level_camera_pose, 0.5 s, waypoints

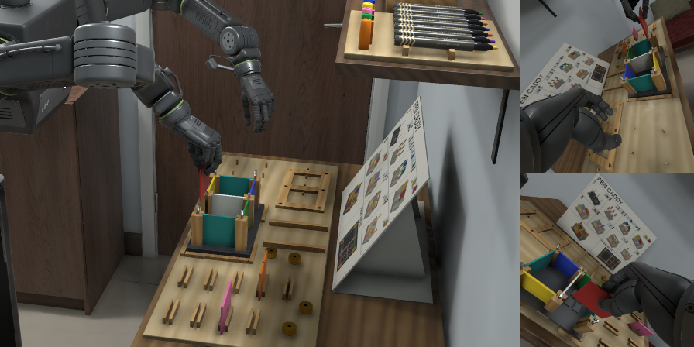R -83 688 1415, 4 100 -1, 99 -4 -15, 0, tips 12 32 104, 20 44 105, 6 44 105, -8 35 47, -18 35 43. L 11 708 1693, 0 100 0, -52 0 85, 32, tips 13 -17 104, 20 -61 105, 5 -62 106, -9 -34 55, -18 -32 50. Base. Camera 868, 2 44 90, 100 -4 0
R479672604504600499599496485000t500500500i500500500m500500500r500500500l500500500 L503677673500600500448500585032t500500500i500500500m500500500r500500500l500500500 B500500500

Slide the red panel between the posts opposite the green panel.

R478673606503600500599497485000t501508497i499495499m499496498l501499501 Li500501500r500500499
